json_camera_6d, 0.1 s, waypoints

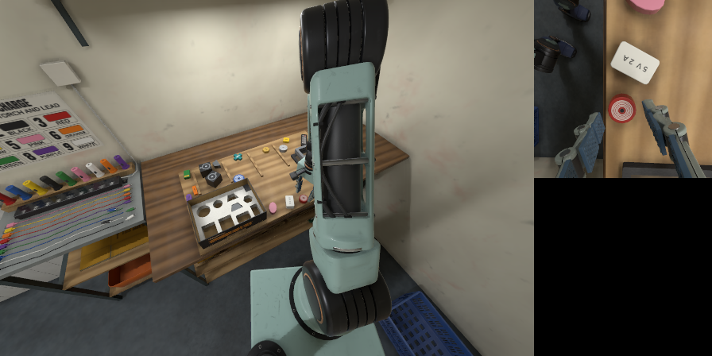R 166 66 782, 0 63 78, -70 -56 45, 54. Base. Camera 724, 0 -63 -78
{"arm": {"position": [0.166, 0.066, 0.782], "rotation": [-0.716, 0.544, -0.437, -0.698, -0.558, 0.448], "gripper": 0.054}, "base": [0.000, 0.000, 0.000]}

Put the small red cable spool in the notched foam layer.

{"arm": {"position": [0.166, 0.081, 0.801], "rotation": [-0.716, 0.545, -0.437, -0.698, -0.558, 0.448], "gripper": 0.054}, "base": [0.000, 0.000, 0.000]}
